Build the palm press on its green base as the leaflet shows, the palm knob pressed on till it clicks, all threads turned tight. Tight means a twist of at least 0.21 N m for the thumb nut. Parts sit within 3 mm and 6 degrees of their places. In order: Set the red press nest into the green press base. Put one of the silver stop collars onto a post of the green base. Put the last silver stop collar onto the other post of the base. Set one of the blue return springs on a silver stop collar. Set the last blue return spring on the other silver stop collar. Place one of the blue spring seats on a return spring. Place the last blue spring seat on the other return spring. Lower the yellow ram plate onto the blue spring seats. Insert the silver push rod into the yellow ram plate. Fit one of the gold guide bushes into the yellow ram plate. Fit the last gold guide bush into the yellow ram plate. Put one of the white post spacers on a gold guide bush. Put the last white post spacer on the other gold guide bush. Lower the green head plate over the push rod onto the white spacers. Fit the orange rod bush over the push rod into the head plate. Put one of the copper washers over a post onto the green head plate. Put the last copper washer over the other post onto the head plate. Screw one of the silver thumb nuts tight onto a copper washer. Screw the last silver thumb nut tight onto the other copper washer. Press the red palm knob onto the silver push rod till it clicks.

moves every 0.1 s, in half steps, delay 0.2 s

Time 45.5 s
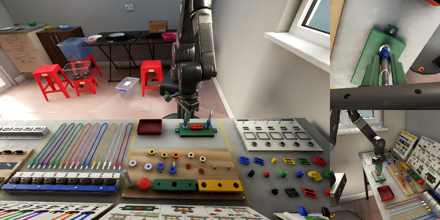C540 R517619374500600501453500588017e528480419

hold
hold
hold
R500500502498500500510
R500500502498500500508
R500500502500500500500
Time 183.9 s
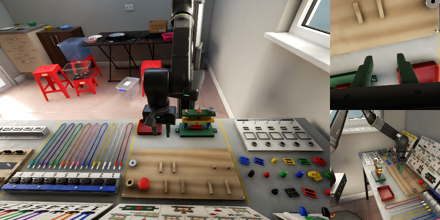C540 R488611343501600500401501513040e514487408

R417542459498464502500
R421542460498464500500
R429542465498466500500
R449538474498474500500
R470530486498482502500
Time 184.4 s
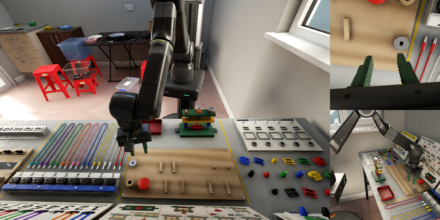C540 R466622332501600500402501479040e501502395

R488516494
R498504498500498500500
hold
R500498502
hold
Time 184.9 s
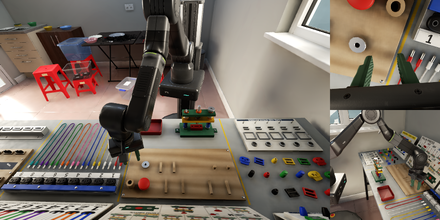C540 R460628328500600500405500468040e496509390

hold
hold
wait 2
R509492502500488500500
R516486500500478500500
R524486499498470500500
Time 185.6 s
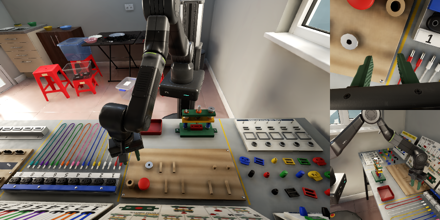C540 R461628329500600500406500467040e496509390

R530490495500466500500
R534494495500466500500
R534496495500466500500
R532498497500464500500
R532500497500464500500
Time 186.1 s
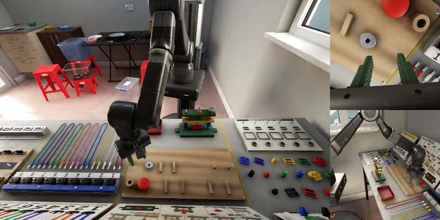C540 R468625327500600500419500441040e500507390

R530504497500466500500
R530506497500468500500
R522508499500472500500
R512508499498480500500
R504506501498490500500
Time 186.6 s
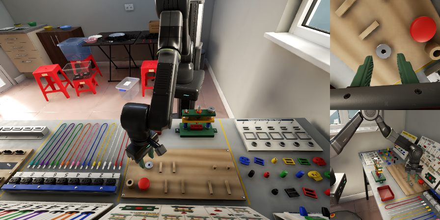C540 R476627326500600500442500418040e505506390

R502502502
hold
hold
R500512502500500498500
R500526502
R500530500
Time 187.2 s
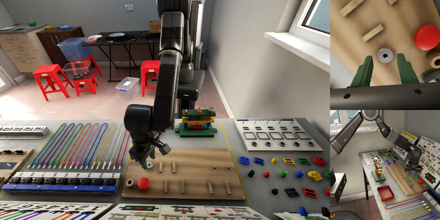C540 R477628326500600500448499415040e506507389

R500522502
R500512502
hold
hold
R500498502500500500460
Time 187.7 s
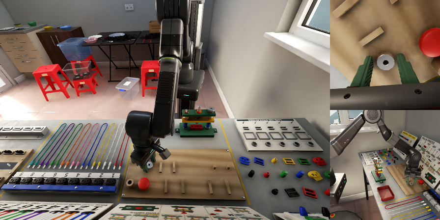C540 R477634326500600500448500415040e505510386

hold
hold
hold
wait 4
R512476516500492500500
R526452533500486500500
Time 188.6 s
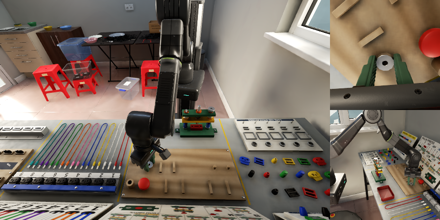C540 R477634326500600500448500415028e505510386

R540438549500480500500
R548440557502476500500
R551442562502474500500
R553444564500474500500
R554444566500474500500
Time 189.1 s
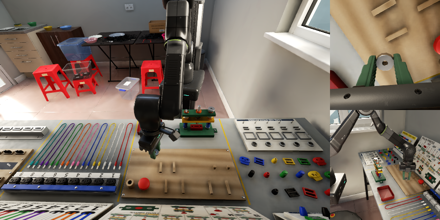C540 R485623335500600500461500408028e510498396

R556446565500474500500
R556448565502474500500
R556450567502474500500
R556452567502474500500
R556454567500474500500
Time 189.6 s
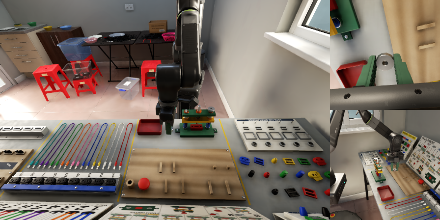C540 R500608352500600500485500401028e519483414

R554464568500474498500
R551476562502476498500
R537494545502484500500
R523510528500490500500
R511510512500494500500
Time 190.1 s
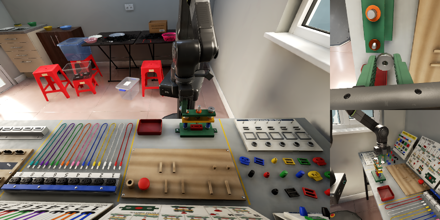C540 R515598370500600500509500400028e525473434

hold
hold
hold
hold
hold
R498500500
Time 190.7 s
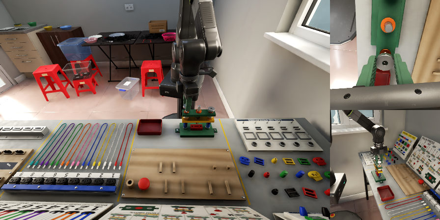C540 R518600374500600500514500401028e527472435

hold
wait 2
R498506502
R498512502
R500514500
R500512502
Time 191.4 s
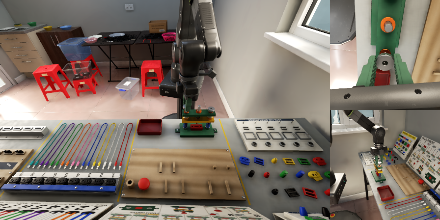C540 R518601374500600500514500401028e527473435

R498508502
hold
hold
R498500500500544500500
R498500500500590500500
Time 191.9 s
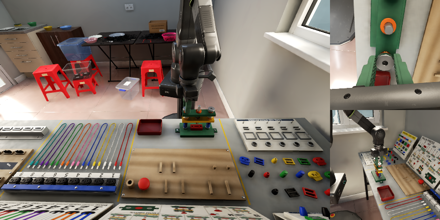C540 R518603374500600500514500401028e527473432

R498500500500608500500
R498500500500608500500
R498500500500608500500
R498500502500608500500
R498500502498608500500
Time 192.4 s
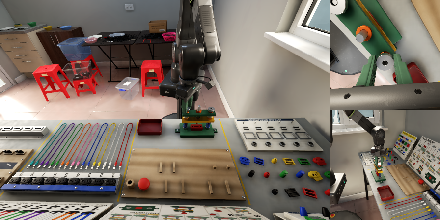C540 R518603373500600500436500423028e527473432

R498500502500608500500
R498500502500608500500
R498500502500608502500
R499500504500608500500
R499500504500608500500
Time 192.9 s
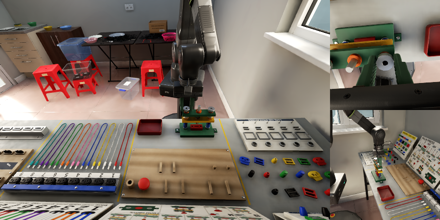C540 R518603373500600500401500514028e527473432

R501500504500608502500
R501500504500608502500
R501500504500608500500
R500500502500608500500
R500500502500608500500
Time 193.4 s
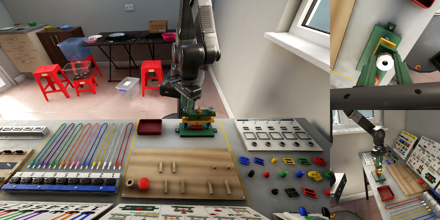C540 R517603373499600500460500592028e527473432

R502500502500608500500
R502500502500608500500
R502500502500608500500
R502500500500608500500
R502500500500600500500
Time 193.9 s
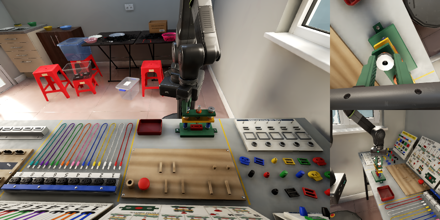C540 R517603374500600500557500582028e527473432

R502500500500562500500
R502500500500522500500
R502500500500504500500
hold
R500498502
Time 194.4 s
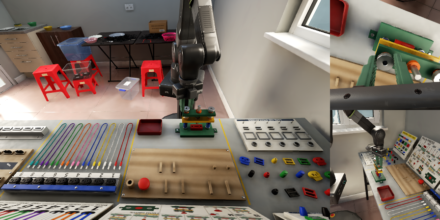C540 R517603374500600501593500537028e527474432

hold
hold
hold
R500498502500500500500
hold
hold
hold
R500498502500500500510
R500498502500500500509
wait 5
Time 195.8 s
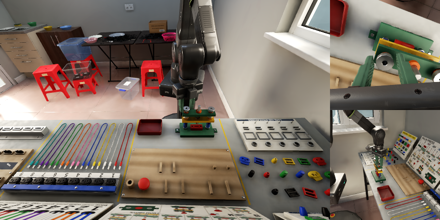C540 R518603374500600501593500537037e527473432

R498500500500470500500
R500500500500426500500
R500500500500400500500
R500500500500392500500
R500500500500390500500
R500498502500390500500
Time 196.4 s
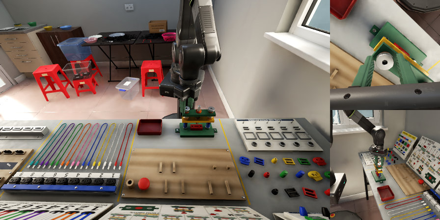C540 R518603374499600501567500574037e527474432

R498498502500390500500
R498498502500392500500
R498500502502392500500
R500500502502390500500
R500500500500390500500
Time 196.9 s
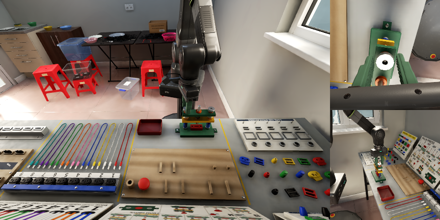C540 R518603374499600500471500596037e527473433

R500498500500390498500
R500498502500392500500
R498500502500392500500
R500500502500390500500
R500498500500390500500
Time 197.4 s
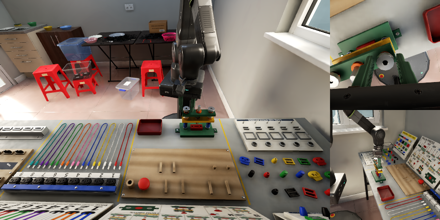C540 R518603373500600500403500524037e527473433

R500498502500390500500
R498500502500392500500
R498500502500392500500
R500498502500390500500
R500498502500390500500
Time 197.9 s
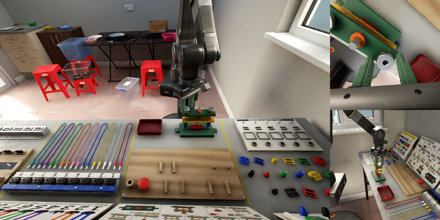C540 R518603374500600500429500429037e527473432

R498500502500390500500
R498500500500392500500
R500498500500392500500
R500498502500390500500
R498500502500390500500
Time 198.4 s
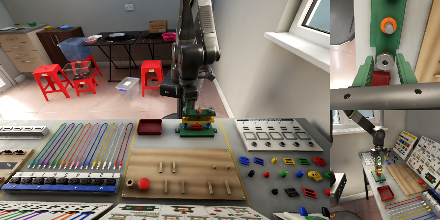C540 R518603374500600500524500403037e527474432

R498500502500390500500
R500498500500392500500
R500498502500420500500
R500498502500464500500
hold
